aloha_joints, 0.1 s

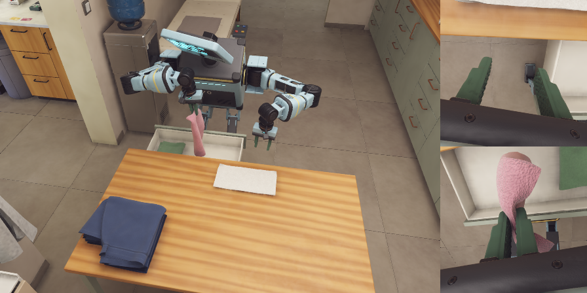R joints 136 23 -75 109 -71 96 -93, 413 -30 1021, -1 14 -99, 4 -99 -14, 8. L joints 128 64 -86 110 -84 94 -143, 487 326 915, 3 -4 -100, -17 -98 4, 52. Torso joints 328. Base. Camera 1671 326 2033, -71 -13 -69, -17 98 0
[2.235, 1.111, -1.503, 1.923, -1.471, 1.647, -2.492, 0.47, 2.366, 0.398, -1.310, 1.897, -1.239, 1.683, -1.616, 0.07, 0.328, 0.000, 0.000, 0.000]

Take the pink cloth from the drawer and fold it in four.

[2.235, 1.111, -1.503, 1.923, -1.471, 1.647, -2.492, 0.47, 2.367, 0.398, -1.310, 1.896, -1.239, 1.684, -1.617, 0.04, 0.328, 0.000, 0.000, 0.000]
